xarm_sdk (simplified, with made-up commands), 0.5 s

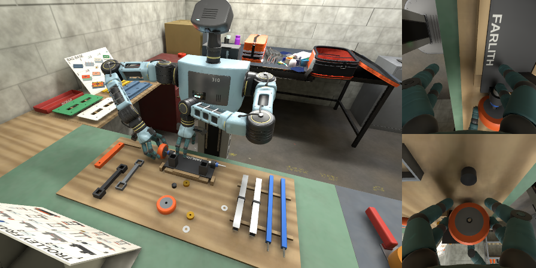R 325 -169 46, 0 58 -81, -100 -1 0, 49, tips 19 -33 131, 19 33 131, -19 40 131, -19 -40 131. L 267 -58 58, 5 -7 -100, 100 0 5, 96, tips 18 56 131, 19 -56 131, -19 -56 131, -19 56 131. Base. Camera 927 222 652, -78 -24 -58, -31 95 3
right.set_servo_cartesian([324.9, -169.0, 45.9, 179.8, 35.6, -89.8])
right.set_gripper_position(373)
right.move_thumb(18.6, -32.6, 131.0)
right.move_index(18.6, 32.6, 131.2)
right.move_middle(-18.6, 40.2, 131.4)
right.move_ring(-18.6, -39.7, 131.4)
left.set_servo_cartesian([266.9, -57.5, 57.7, 177.4, 4.0, 89.8])
left.set_gripper_position(727)
left.move_thumb(18.1, 55.7, 131.5)
left.move_index(18.6, -56.1, 131.1)
left.move_middle(-18.6, -56.0, 131.0)
left.move_ring(-18.6, 56.4, 131.4)
base.move(0.0, 0.0, 0.0)

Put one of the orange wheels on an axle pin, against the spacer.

right.set_servo_cartesian([324.9, -155.7, 46.3, 179.9, 35.7, -89.8])
right.set_gripper_position(377)
right.move_thumb(18.6, -32.8, 131.1)
right.move_index(18.6, 33.3, 130.8)
right.move_middle(-18.6, -5.3, 116.9)
right.move_ring(-18.6, 5.7, 116.9)
left.set_servo_cartesian([266.8, -57.7, 57.6, 177.4, 4.0, 89.8])
left.set_gripper_position(729)
left.move_thumb(18.2, 55.9, 131.4)
left.move_index(18.6, -56.3, 131.1)
left.move_middle(-18.6, -56.2, 130.9)
left.move_ring(-18.6, 56.5, 130.4)
